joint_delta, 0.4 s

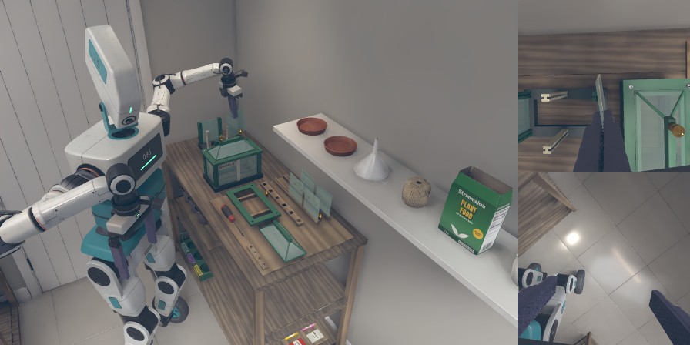R joints 159 73 -129 119 -62 105 -137, 320 -349 343, 0 0 -100, 0 -100 0, 128. L joints 79 119 -63 98 -89 100 35, 204 669 283, 6 15 -99, 81 -58 -4, 2. Torso joints 395. Base. Camera 888 -999 1159, -26 79 -56, 95 32 0

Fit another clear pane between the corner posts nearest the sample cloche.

R499501500500499500500500 L426541492472583494376498 B500500500
